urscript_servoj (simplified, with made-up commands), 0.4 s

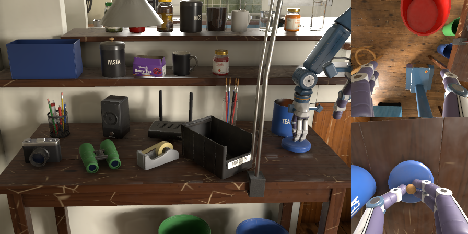R joints 126 33 94 -36 -32 -86, 520 -405 46, 0 0 -100, 0 100 0, 10, tips 0 -13 145, 12 14 146, -12 14 146. L joints 135 0 52 0 -82 90, 662 225 360, 0 0 -100, 0 -100 0, 126, tips 0 75 145, 12 -74 147, -12 -74 147. Torso joints 665. Camera 1039 875 642, -3 -93 -37, -100 3 0
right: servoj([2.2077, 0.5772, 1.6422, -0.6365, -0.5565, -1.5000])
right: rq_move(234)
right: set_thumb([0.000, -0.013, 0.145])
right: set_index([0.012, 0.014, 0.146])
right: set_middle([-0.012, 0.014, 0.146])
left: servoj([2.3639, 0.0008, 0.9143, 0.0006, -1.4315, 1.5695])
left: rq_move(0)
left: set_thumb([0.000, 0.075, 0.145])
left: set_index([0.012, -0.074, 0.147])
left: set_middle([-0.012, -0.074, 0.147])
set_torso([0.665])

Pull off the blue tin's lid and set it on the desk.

right: servoj([2.1995, 0.5752, 1.6386, -0.6315, -0.5497, -1.5043])
right: rq_move(255)
right: set_thumb([0.000, -0.008, 0.143])
right: set_index([0.012, 0.010, 0.145])
right: set_middle([-0.012, 0.010, 0.145])
left: servoj([2.3626, 0.0005, 0.9132, 0.0006, -1.4331, 1.5696])
